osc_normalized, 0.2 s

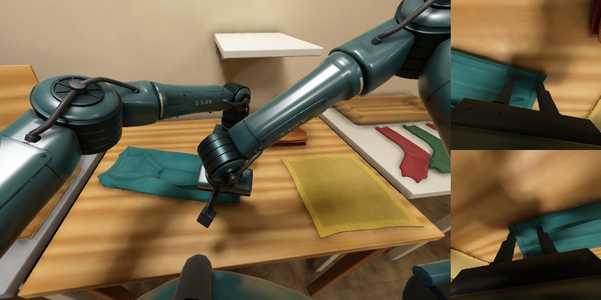R 383 -54 813, 35 -10 -93, 28 96 0, 43. L 500 -88 805, -8 2 -100, -27 -96 0, 44. Base. Head -8 40. Camera 113 -12 1187, 76 -11 -64, -14 -99 0

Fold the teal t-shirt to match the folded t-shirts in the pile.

[0.006, 0.000, -0.014, 0.000, 0.000, 0.000, 0.21, -0.001, 0.001, -0.023, 0.000, 0.000, 0.000, 0.21, 0.000, 0.000, 0.000, 0.000, 0.000]
